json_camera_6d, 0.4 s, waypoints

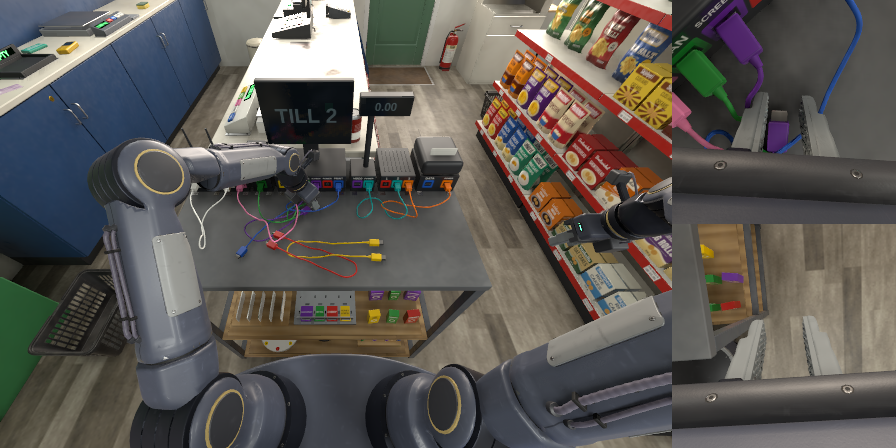R 524 39 599, 0 31 95, 100 0 0, 31. L -76 -65 820, 25 39 88, 71 55 -44, 26. Base. Head 0 52. Camera 1506, 0 -62 -79
{"right": {"position": [0.524, 0.039, 0.599], "rotation": [-0.004, -0.949, 0.315, 1.000, -0.005, -0.002], "gripper": 0.031}, "left": {"position": [-0.076, -0.065, 0.820], "rotation": [0.663, -0.735, 0.142, 0.706, 0.552, -0.444], "gripper": 0.026}, "base": [0.000, 0.000, 0.000], "head": [-0.002, 0.902]}

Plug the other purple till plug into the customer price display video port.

{"right": {"position": [0.524, 0.039, 0.599], "rotation": [-0.004, -0.949, 0.315, 1.000, -0.005, -0.003], "gripper": 0.031}, "left": {"position": [-0.094, -0.052, 0.814], "rotation": [0.661, -0.736, 0.147, 0.710, 0.550, -0.439], "gripper": 0.027}, "base": [0.000, 0.000, 0.000], "head": [-0.003, 0.899]}
